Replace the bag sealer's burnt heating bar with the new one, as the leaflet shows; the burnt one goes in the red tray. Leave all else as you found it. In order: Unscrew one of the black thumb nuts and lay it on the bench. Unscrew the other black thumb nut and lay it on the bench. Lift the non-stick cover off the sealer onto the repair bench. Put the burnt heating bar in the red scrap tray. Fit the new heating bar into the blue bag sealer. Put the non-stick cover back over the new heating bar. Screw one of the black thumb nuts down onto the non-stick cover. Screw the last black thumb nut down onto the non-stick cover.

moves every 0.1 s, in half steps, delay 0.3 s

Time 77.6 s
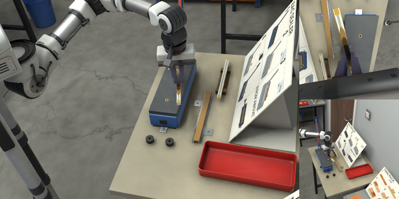C543 R497699476499600500401499490011e434650543

R544500394499448497500
R549500396499448497500
R556498401501446498500
R562498403501446498500
R571500408499448497500
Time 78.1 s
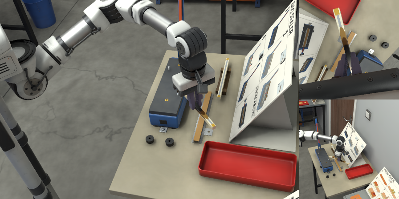C543 R509699447500600500418500443011e451646519

R577500415499448497500
R578502424499450497500
R576506429501452498500
R562526444501462498500
R546552459501472498500
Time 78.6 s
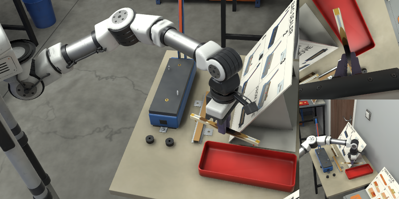C543 R529699423499600500454499411011e461649486

R529560478499484497500
R513552494
R505532504
R501512503500500500500
hold
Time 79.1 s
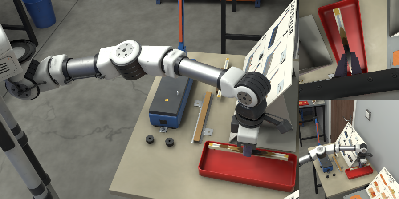C543 R537711415500600500471500404011e462659466

hold
R499516502
R499534502
R502544501
R500544500
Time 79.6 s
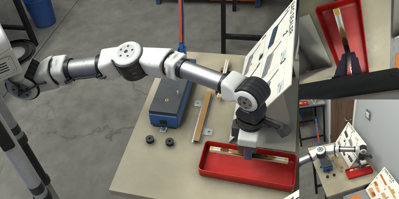C543 R537714416500600500471500404011e463660467

R498536499
R500524500500500500519
R502512501
R500504500
hold
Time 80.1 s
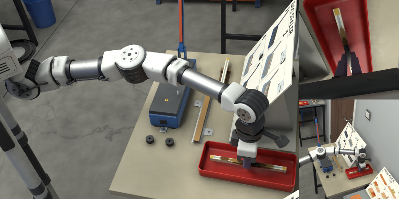C543 R537723416500600500471500404011e464665469

hold
hold
hold
hold
R500476500
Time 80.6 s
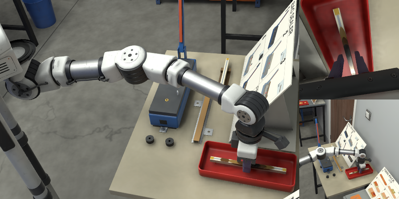C543 R537724416500600500471500404030e464665469

R500452500
R497430503500502500500
R492422510500506500503
R479430529500516500500
R466448549502528501500
R457472574502542501500
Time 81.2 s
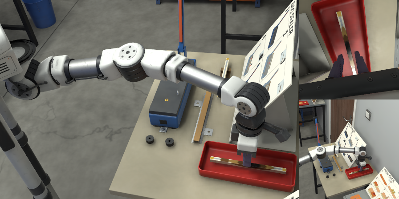C543 R537710417500600500469500405030e463658469

R452490589499552502500
R458500602499556502500
R471500606499558502500
R485502607499558502500
R497502609501556503500
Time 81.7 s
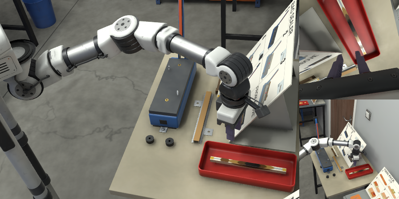C543 R527702434501600500439500421033e459650498

R508502609501554503500
R513500608499554502500
R515500609500554500500
R515502609500554500500
R515502607500554500500
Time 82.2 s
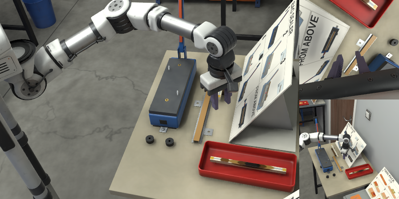C543 R526702466500600500405500468033e453652519

R516502605500552500500
R514508594502546501500
R511520578502540501500
R508532549500526500500
R503534522500512500500
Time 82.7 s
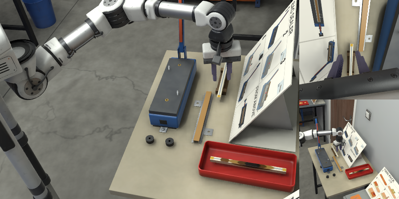C543 R529703495500600500401500516033e447655530

R500522506
hold
R500500500
hold
R500504500
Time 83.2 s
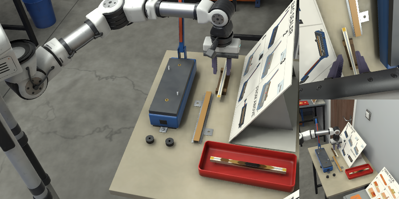C543 R530710502500600500404500528033e446659533

R500520500
R501540503
R501550503
R500550500500498500500
R500540500
R500530500500500500467
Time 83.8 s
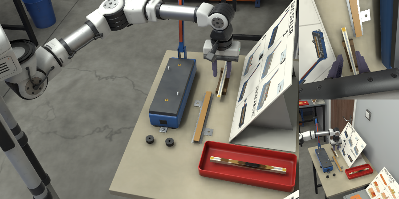C543 R530715502500600500404500528033e446662534

R500514500
R500504500
hold
hold
hold
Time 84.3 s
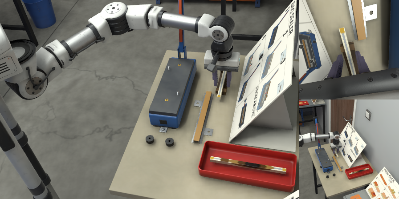C543 R530723502500600500404500527028e446665535

hold
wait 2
R500478500
R500454500
R500432500
R498424499
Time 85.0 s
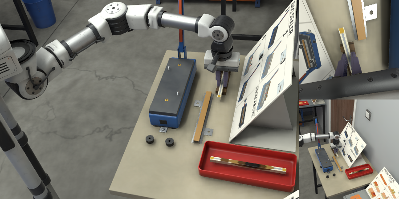C543 R530722502500600500404500527011e446664534

R492420493
R481426487
R459446473
R436468458
R422486451
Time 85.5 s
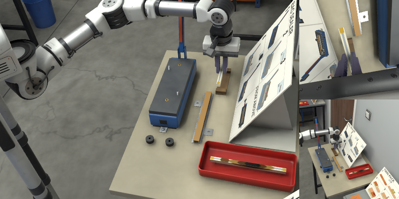C543 R528702501500600500404500527011e445655533

R414496450
R406502459
R401502474
R403500491
R411504507
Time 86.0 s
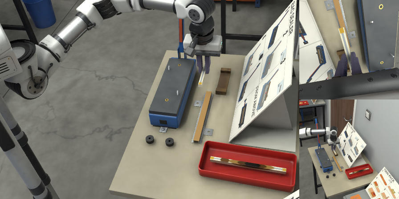C543 R508698489501600500404501527011e435650542

R434514513
R457524513
R480534508
R494536504
R500522500
